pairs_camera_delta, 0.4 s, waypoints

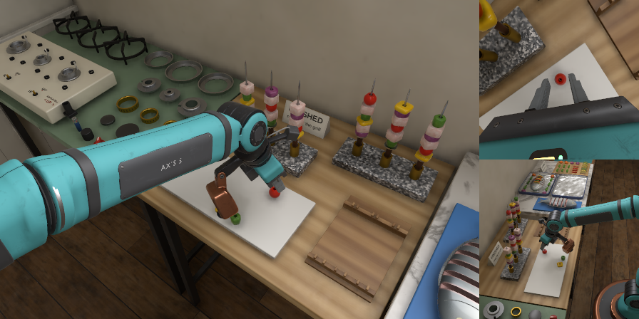R 81 49 863, 36 49 79, 50 61 -61, 37. Camera 737, -6 -68 -73

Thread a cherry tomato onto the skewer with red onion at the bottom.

position x=+1 y=+19 z=+22 grip=-3
